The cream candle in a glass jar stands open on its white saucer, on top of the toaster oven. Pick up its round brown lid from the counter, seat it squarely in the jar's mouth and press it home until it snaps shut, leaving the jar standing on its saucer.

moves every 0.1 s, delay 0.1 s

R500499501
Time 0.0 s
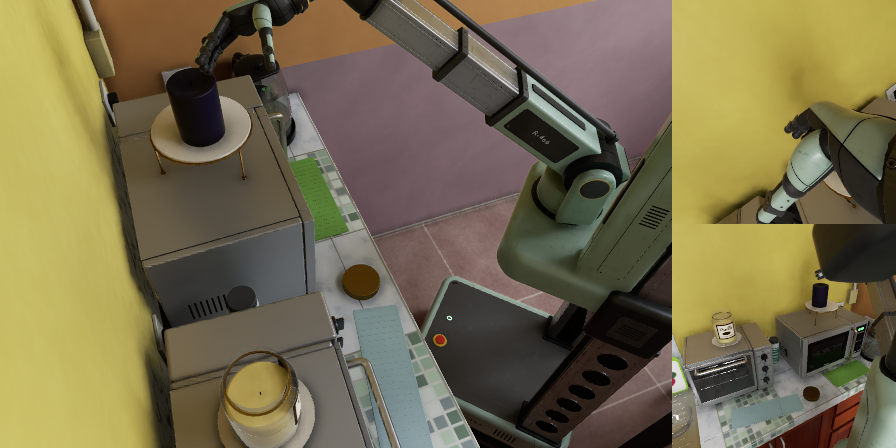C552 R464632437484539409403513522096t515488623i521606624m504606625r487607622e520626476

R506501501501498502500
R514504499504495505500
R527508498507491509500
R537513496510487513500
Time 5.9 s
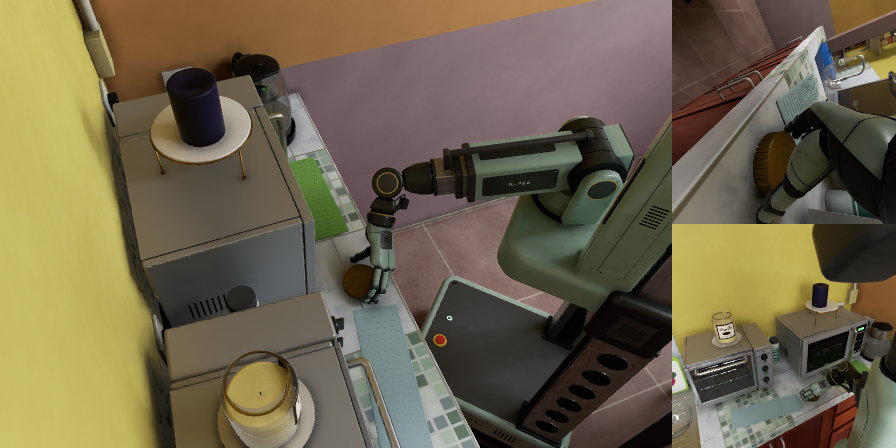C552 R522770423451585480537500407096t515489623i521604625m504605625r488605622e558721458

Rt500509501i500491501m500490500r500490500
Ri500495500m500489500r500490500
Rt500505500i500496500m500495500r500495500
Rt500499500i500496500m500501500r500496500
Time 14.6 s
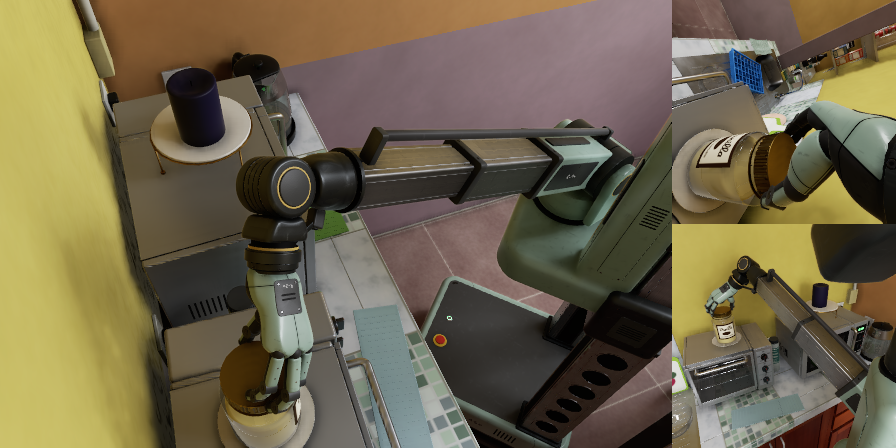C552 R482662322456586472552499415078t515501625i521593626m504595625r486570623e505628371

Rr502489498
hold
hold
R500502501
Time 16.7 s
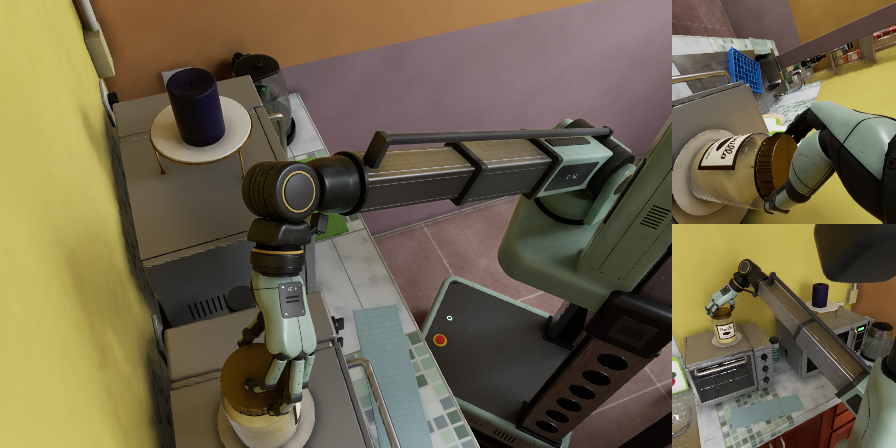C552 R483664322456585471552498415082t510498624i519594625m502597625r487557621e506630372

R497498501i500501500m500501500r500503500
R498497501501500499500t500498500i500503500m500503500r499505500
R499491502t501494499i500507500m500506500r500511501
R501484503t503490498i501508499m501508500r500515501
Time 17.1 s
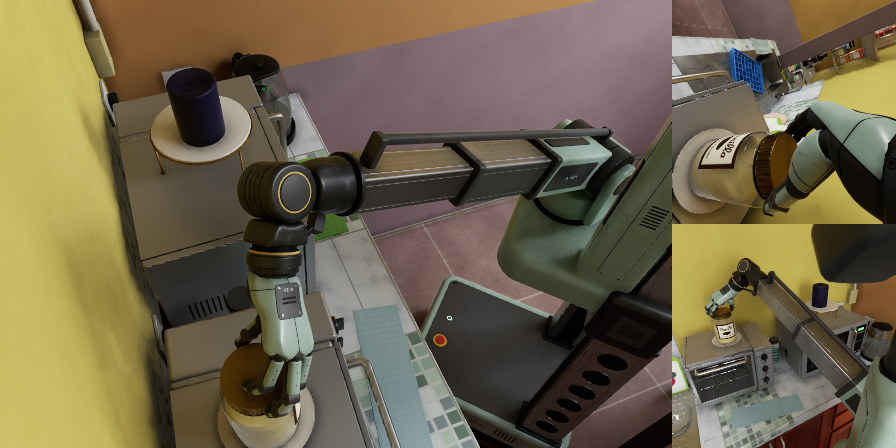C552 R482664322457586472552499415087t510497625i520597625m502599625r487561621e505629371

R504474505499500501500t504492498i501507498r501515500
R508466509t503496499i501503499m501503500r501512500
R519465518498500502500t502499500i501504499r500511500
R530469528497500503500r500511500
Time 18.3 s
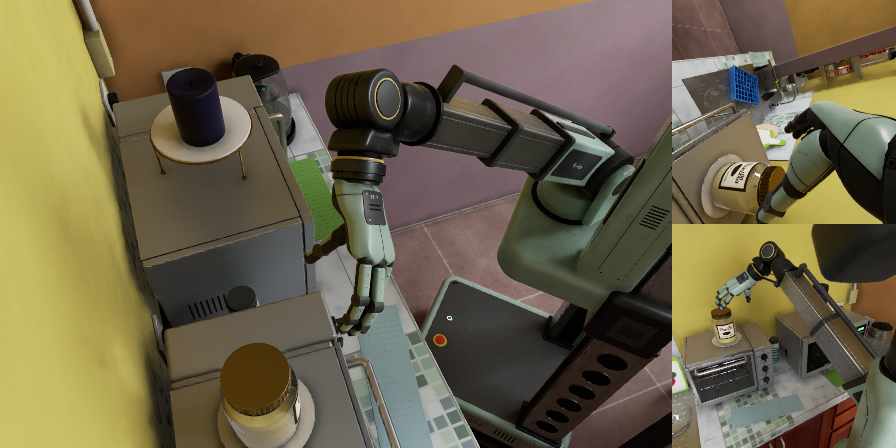C552 R506647343451581467552497415096t515488623i521606624m503606625r487606622e531618393

hold
hold
hold
hold
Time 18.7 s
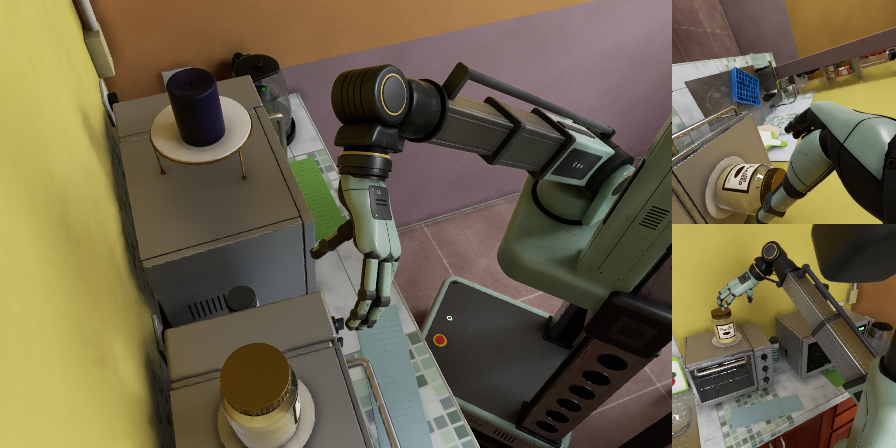C552 R506647344451581467552497415096t515488623i521606624m503606625r487607622e531618394

hold
hold
hold
hold
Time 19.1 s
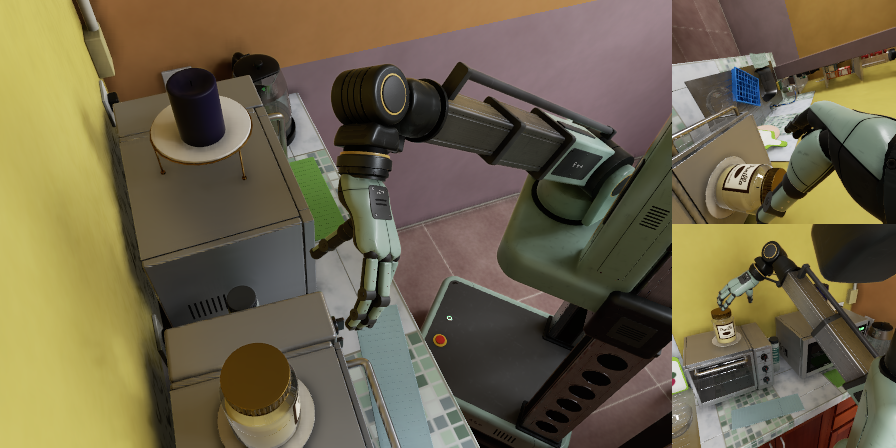C552 R506647344451581467552497415096t515488623i521606624m503606625r487607622e531618394

hold
hold
hold
hold
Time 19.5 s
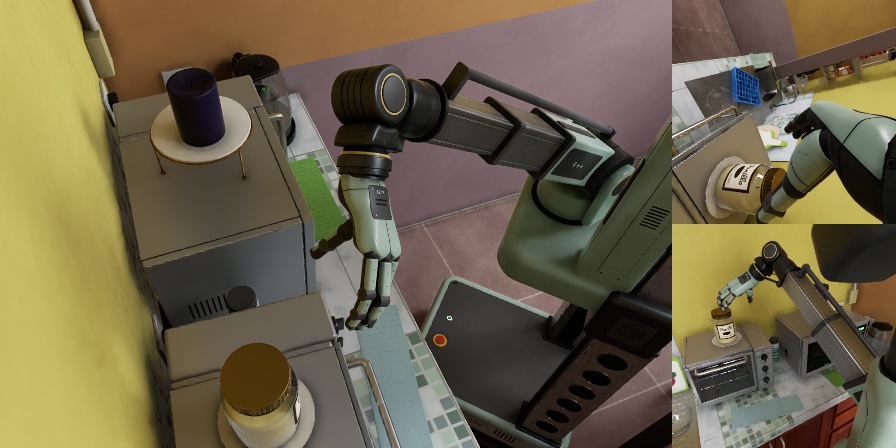C552 R506647344451581467552497415096t515488623i521606624m503606625r487607622e531618394

done
